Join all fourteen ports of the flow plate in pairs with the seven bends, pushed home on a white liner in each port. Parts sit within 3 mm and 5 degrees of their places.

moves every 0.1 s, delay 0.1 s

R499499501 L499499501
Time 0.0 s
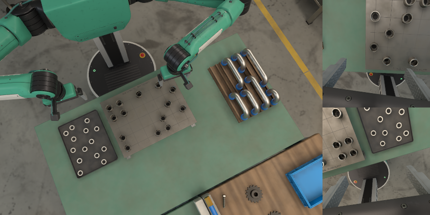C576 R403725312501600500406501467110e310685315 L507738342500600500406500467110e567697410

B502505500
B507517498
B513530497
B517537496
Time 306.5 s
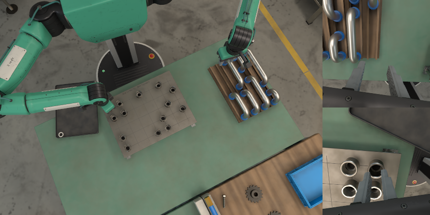C576 R428778321500600500433500575019e338703306 L567751368500600500405500468042e591710456

hold
R498499500
hold
R498500500
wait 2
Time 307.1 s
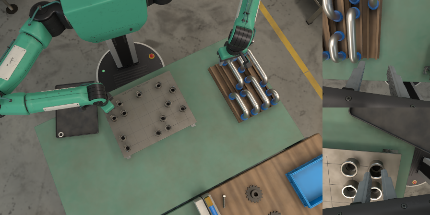C576 R427778320500600500433500575019e338703306 L567751368500600500405500468042e591710457

hold
R493499498500498500512
R486498495500494500500
R478499491500489500500
R472500488500485500500
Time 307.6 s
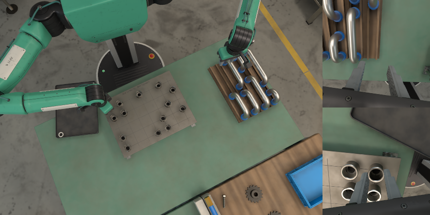C576 R425778319500600500430500572031e334704307 L567751368500600500405500468042e591710456

R470502487501483500500
R470504487501483500500e471501516
R470505487500482500500e474500516
R470506487499482500500
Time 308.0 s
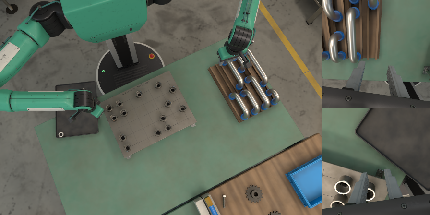C576 R413779313500600501415500553031e321705314 L567751368500600500405500468042e591710457

R470508487500482500500
R470508487500482500500
R470507487500482500500
R470507487500482500500
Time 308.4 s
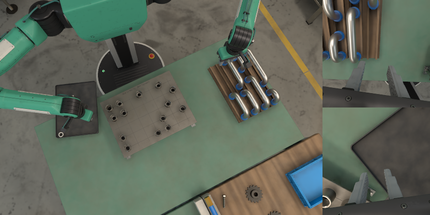C576 R400782307500600500404500527031e310706322 L567751368500600500405500468042e591709457

R470507487500482500500
R470507487500483501500
R470507487500482501500
R471507487500482500500
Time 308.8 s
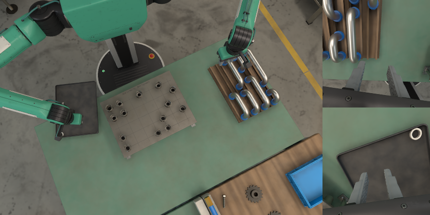C576 R387786301500600500400500501031e301709330 L567751368500600500405500468042e591709457

R471507487500482500500
R470507487500482500500
R470507487500483500500
R471507487500484500500
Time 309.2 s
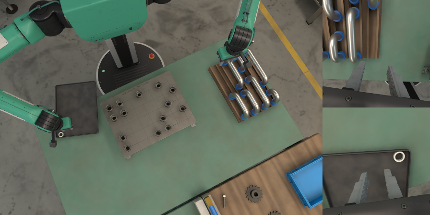C576 R374789294500600500404500473031e295710337 L567751368500600500405500468042e591709457

R476505489500488500500
R483503493500492500500
R491502497
hold
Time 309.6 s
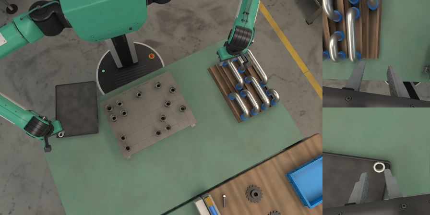C576 R364792289500600501410500456031e291711342 L567751368500600500405500468042e591709457

hold
hold
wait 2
R501498501
hold
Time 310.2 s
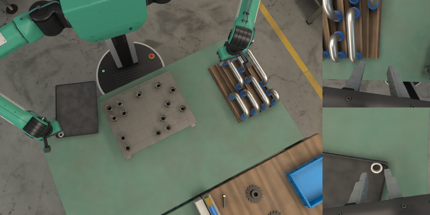C576 R363792289500600500411500455031e291711342 L567751368500600500405500468042e591709457

R500499501
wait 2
R499508501e502498497 Le499500498
R498515501
R499514500
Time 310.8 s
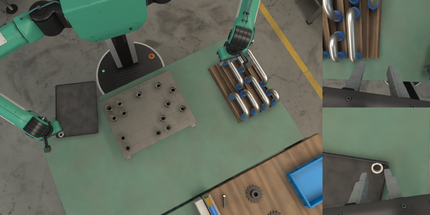C576 R363793289500600500411500455031e291711342 L567751368500600500405500468042e591709457

R499511501
R499509501
R500507501
R500505501
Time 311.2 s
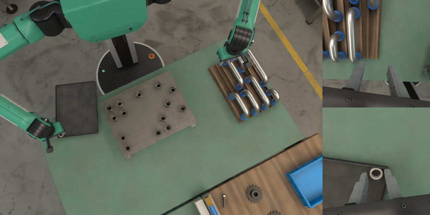C576 R363799289500600500411500455031e292712341 L567751368500600500405500468042e591709457

R500505501500500500488
hold
hold
hold
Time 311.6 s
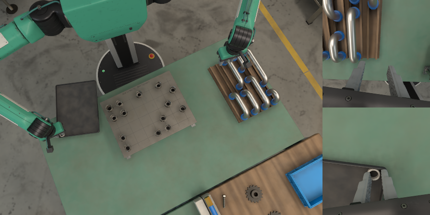C576 R363799289499600499411499455020e292712340 L567751368500600500405500468042e591709456

R500504502
R501497503
R505488504
R517479509
R530476516
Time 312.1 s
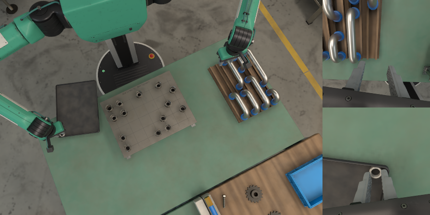C576 R365796290500600500411500455019e292712341 L567751368500600500405500468042e591709456

R541479521e516492480
R546482522e521490474
R547483522
R547484524
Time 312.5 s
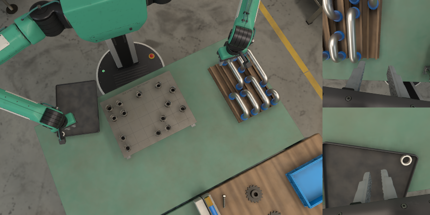C576 R383787299500600500411500455019e298709333 L567750368500600500405500468042e591709457

R547484524
R547484524e537491469
R548484523e541488469
R548485523e542489471
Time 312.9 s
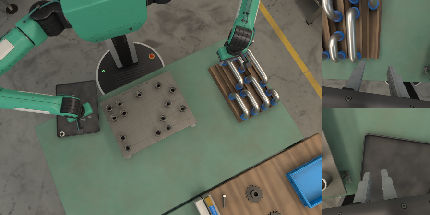C576 R404780309499600500411499455019e312705321 L567751368500600500405500468042e591709457

R547489524e547492472
R544494523e546495475
R533500517499500499500
R520504511
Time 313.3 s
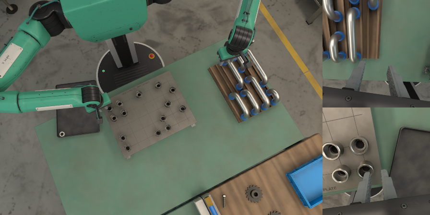C576 R424777319499600500411499455019e332701308 L567751368500600500405500468042e591709457

R508503505
hold
hold
hold
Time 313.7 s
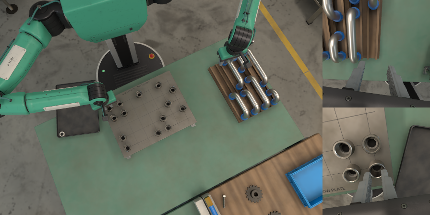C576 R427778321500600500411500455019e338702306 L567751368500600500405500468042e591709457

hold
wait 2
R498499500
hold
hold
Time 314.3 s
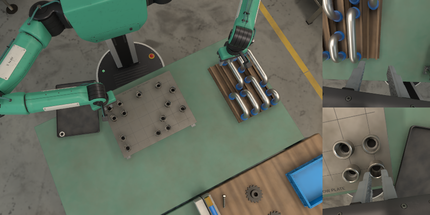C576 R427778320500600500411500455019e338702306 L567751368500600500405500468042e591709457

hold
R492500498500500500516
R484499494
R473499488
R462500483
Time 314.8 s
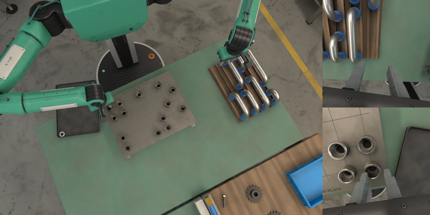C576 R424778319500600500411500455035e334702307 L567751368500600500405500468042e591709457

R456504481
R455507480e459504526
R455510480e464503526
R456511480
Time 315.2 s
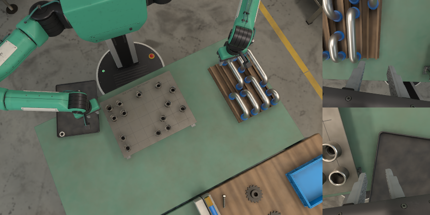C576 R407780310500600500411500455035e316704317 L567751368500600500405500468042e591709457

R456513480
R455513480
R455512480
R456512480500500500500
